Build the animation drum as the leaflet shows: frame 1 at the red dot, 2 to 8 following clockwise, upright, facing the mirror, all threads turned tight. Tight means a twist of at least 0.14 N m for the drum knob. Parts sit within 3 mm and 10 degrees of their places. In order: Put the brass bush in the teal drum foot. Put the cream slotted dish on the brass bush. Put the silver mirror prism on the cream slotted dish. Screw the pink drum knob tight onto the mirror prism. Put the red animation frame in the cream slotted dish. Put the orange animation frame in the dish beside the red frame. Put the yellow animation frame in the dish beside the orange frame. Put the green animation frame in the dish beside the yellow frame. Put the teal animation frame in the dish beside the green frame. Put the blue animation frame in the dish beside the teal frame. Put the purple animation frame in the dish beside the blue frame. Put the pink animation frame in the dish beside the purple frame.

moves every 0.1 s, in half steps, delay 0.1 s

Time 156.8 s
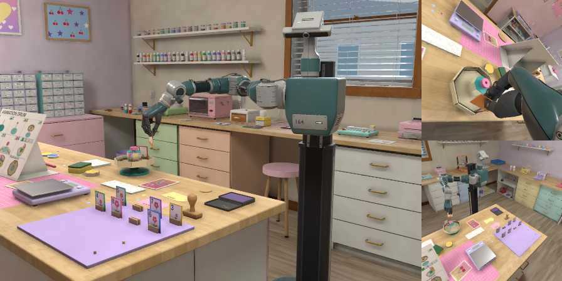C510 R435576726489599510409494458000t515539625i524551626m506551625r490543556l478542551e533525775

hold
R500518496498502499500
R500538496
R500548496496502498500
R499544497
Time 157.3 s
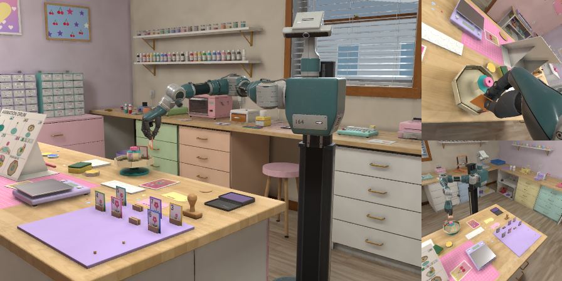C510 R435581725490599509409494459000t515539625i524551626m506551625r490543556l478542551e532526775

R499534497
R501526498500500500500
R503520497
R505518498
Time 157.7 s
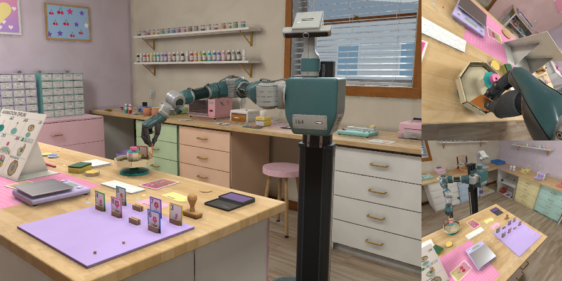C510 R435588725490599508409494460000t515539625i524551626m506551625r490543556l478542551e531527775

R503514499t502516494i497491496m500493497r500500499
R503512499
R502508496500502500500
R503504493500504500500
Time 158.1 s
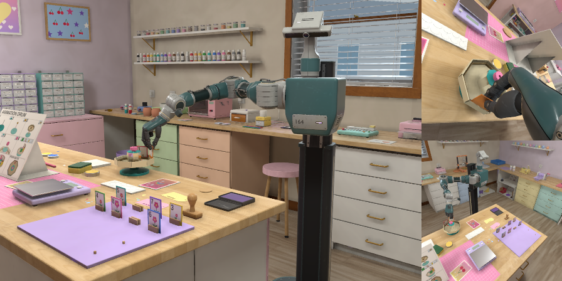C510 R435592725490599508409494460000t515539625i523551626m507551626r490543556l478541551e531528775

R504500491500504500500
R503500493500504500500
R502500496496504498500
R499502502491502496500
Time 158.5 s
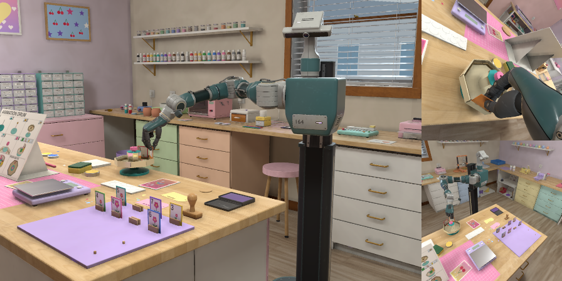C510 R435592724491599508407494463000t515539625i523551626m507551626r490543556l478541551e531528775

R497504505487500494500
R497506507487500494500
R499506506489500495500
R500506504488500497500
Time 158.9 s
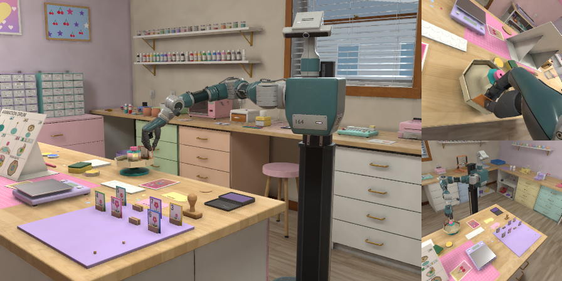C510 R435593725495600499407495464000t515539625i523551626m507551626r490543556l478541551e531529775

hold
hold
hold
R503498499t501508497i499496498m499496498
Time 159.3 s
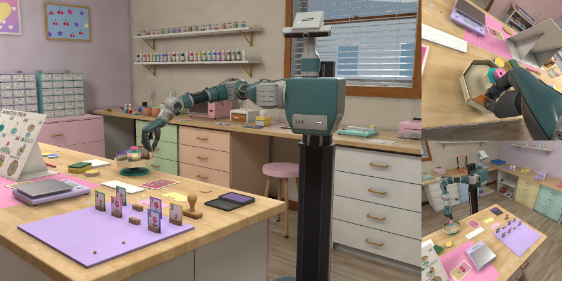C510 R435594726496600495407494464000t515539625i523551626m507551626r490543556l478541551e531531775

R503498499t501500500i500499500m500499500
Rt500499500i500501500m500501500
Rt500499500i500502500m500502500
Rt500499500i500502500m500503500
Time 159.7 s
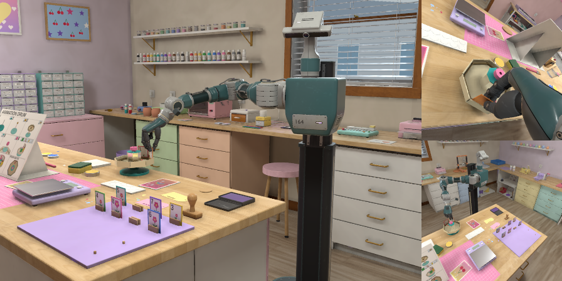C510 R435593726496600495407494464000t515537625i523552626m507552626r490543556l478541551e532531775

R502498496t500498500i500503500m500503500
Rt500492500i500509500m500510500r500499504l500499503
R501494498t500488500i500513500m500514500
R501476498t500491500i500512500m500511500r500498507l501498506
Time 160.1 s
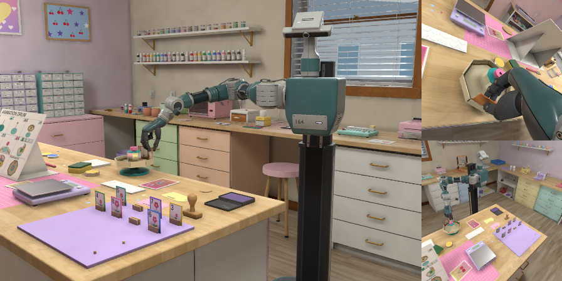C510 R435593726496600495407494464011t515533625i523558626m507559626r490542558l478541552e532530775

R502454496t500496499m500506499l500499503e502498501
R507432481500498500500r500500504
R510420459i501501500r500500502l500500502
R519442421503494499500r500500502l500500503
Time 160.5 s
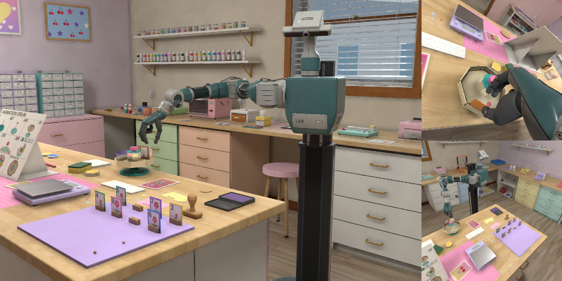C510 R435585725496600495407494463026t515526624i523567626m507567625r490541563l478539556e533529776

R525472384503492499500l501500502
R530492364501490498500r500500502l500500502e442494473
R531498362501490498500l501500501e438504471
R532500365500490500500e428506460
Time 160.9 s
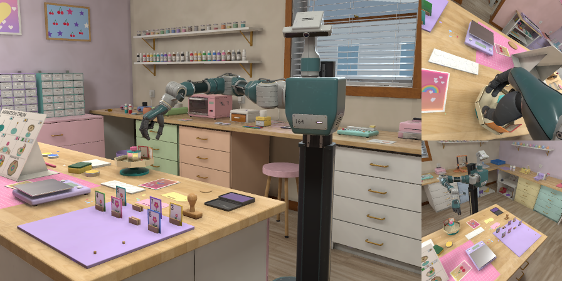C510 R440577704497600496409495459026t515527624i524568626m507568625r490541565l479539558e525525772

R532498365500490500500e423504453
R534500364501490498500e419508447
R533500366501490498500e417514437
R532500365500490500500
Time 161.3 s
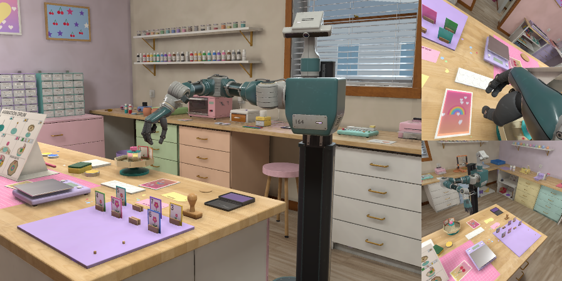C510 R447577673498600496413496452026t515527624i524568626m507568625r490541566l479539559e510526763

R532500365502490501500
R533498366502490501500
R533498366501490498500
R533498367501490498500
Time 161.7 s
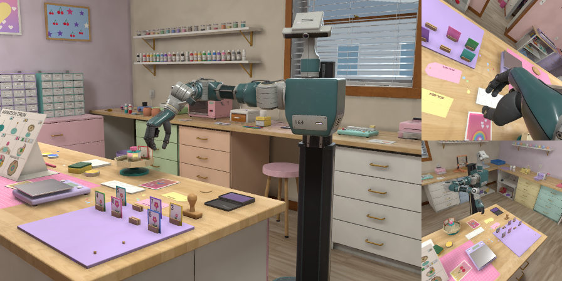C510 R454577645498600498416497445026t515527624i524568626m507568625r490541566l479539559e492530745

R533498367500490500500
R533498367500490500500e452520379
R534498368500490500500e463512375
R534498368500490500500
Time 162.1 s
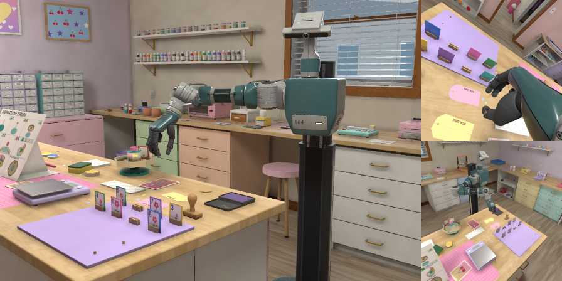C510 R459577621499600498420498440026t515527624i524568626m507568625r490541566l479539559e480535720

R534498368500490500500
R532498369500490500500
R532498369500490500500
R534498370500490500500e515502372
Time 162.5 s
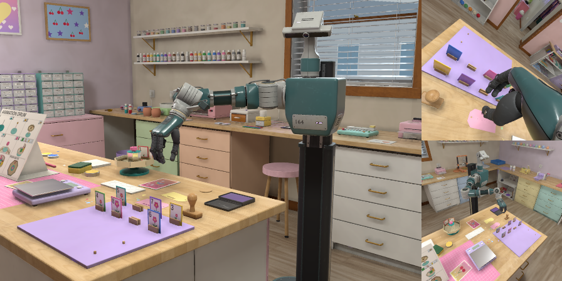C510 R466577590500600499425500434026t515527624i524568626m507568625r490541566l479539559e476537693

R534500368499490502500e525500375
R534508370499490502500e535504377
R529524379500490500500e542510385
R520560414e535522424
